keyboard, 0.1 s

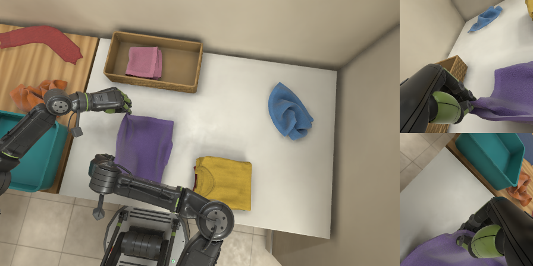R -302 782 15, 22 97 10, -96 19 20, 0, tips 17 42 125, 22 54 127, 4 49 126, -12 47 122, -27 49 109. L -271 781 235, 25 97 1, -91 24 -33, 0, tips 15 -46 123, 23 -52 126, 3 -49 127, -13 -46 122, -27 -49 109. Base. Camera 897, 0 98 19, 100 0 0

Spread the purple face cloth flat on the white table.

R> a7 f7 w1 L> a7 f7 w1
